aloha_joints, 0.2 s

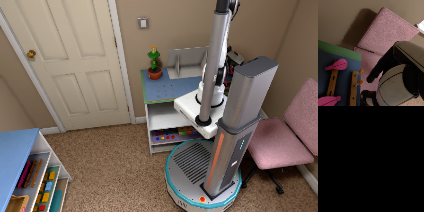R joints 50 20 123 -67 57 111, 258 -440 917, 1 1 -100, -73 -68 -2, 9, tips 21 45 177, 22 87 179, 9 62 105, -14 57 94, -30 55 84. Torso joints 576. Base. Camera -574 730 1766, 64 -37 -67, -53 -85 -4
[0.880, 0.351, 2.144, -1.166, 0.986, 1.940, 0.06, 0.021, 0.045, 0.177, 0.022, 0.087, 0.179, 0.009, 0.062, 0.105, -0.014, 0.057, 0.094, -0.030, 0.055, 0.084, 0.576, 0.000, 0.000, 0.000]

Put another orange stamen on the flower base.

[0.947, 0.432, 2.102, -1.188, 0.986, 2.010, 0.06, 0.021, 0.045, 0.177, 0.022, 0.088, 0.179, 0.008, 0.062, 0.106, -0.014, 0.057, 0.094, -0.030, 0.055, 0.084, 0.576, 0.000, 0.000, 0.000]
